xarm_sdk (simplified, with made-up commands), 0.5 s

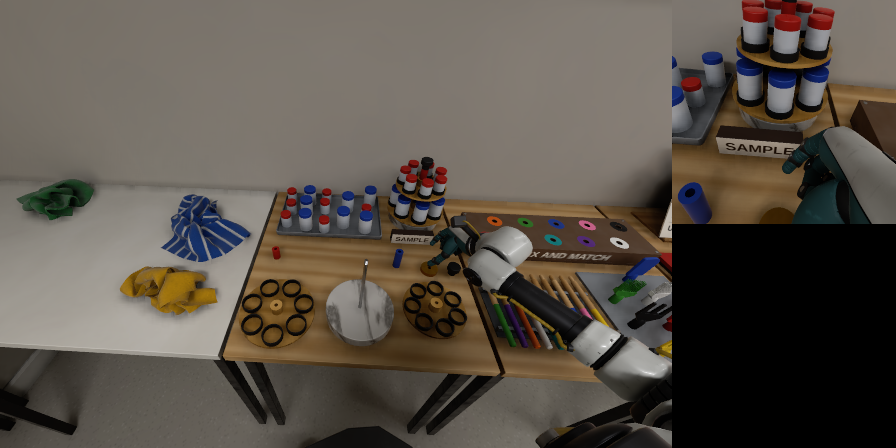R 483 -470 71, 31 40 -87, 79 -62 -1, 43, tips 15 7 125, 15 85 125, 6 44 74, -10 40 66, -22 39 59. Base. Head -20 39. Camera 99 -35 642, 69 -26 -68, -34 -94 2
arm.set_servo_cartesian([483.1, -469.8, 71.4, -179.6, -30.0, 51.6])
arm.set_gripper_position(377)
arm.move_thumb(15.3, 6.8, 124.7)
arm.move_index(15.4, 85.1, 125.5)
arm.move_middle(6.0, 43.5, 74.2)
arm.move_ring(-9.8, 40.0, 66.1)
arm.move_little(-21.6, 38.6, 59.4)
base.move(0.0, 0.0, 0.0)
head.move(-19.8, 39.5)

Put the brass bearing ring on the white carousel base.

arm.set_servo_cartesian([481.3, -472.1, 62.9, -179.5, -29.8, 73.1])
arm.set_gripper_position(322)
arm.move_thumb(14.8, 10.4, 124.3)
arm.move_index(14.9, 82.8, 125.1)
arm.move_middle(6.3, 43.6, 74.2)
arm.move_ring(-9.7, 40.7, 66.0)
arm.move_little(-21.0, 39.2, 59.4)
base.move(0.0, 0.1, 0.0)
